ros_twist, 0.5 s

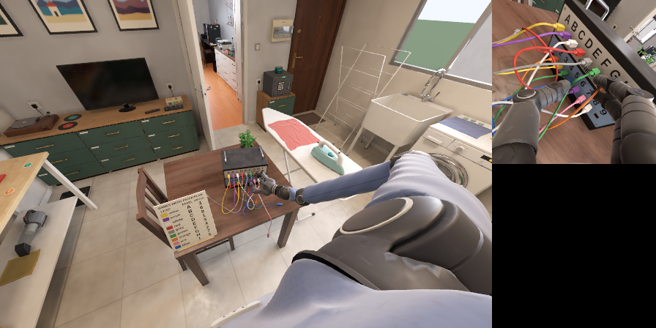R 719 -490 873, 89 19 -41, 38 -80 46, 39, tips 0 -18 177, 15 44 178, -15 44 178. Base. Camera 121 -54 1738, 61 -39 -69, -54 -84 0

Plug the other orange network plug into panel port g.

twist: {linear: {x: 0.007, y: -0.001, z: 0.004}, angular: {x: 0.00, y: 0.00, z: 0.00}}
gripper: {position: 0.045}
thumb: {thumb_x: 0.000, thumb_y: 0.000, thumb_z: 0.000}
index: {index_x: 0.000, index_y: -0.014, index_z: 0.000}
middle: {middle_x: 0.000, middle_y: -0.012, middle_z: 0.000}
cmd_vel: {linear: {x: 0.000, y: 0.000}, angular: {z: 0.000}}
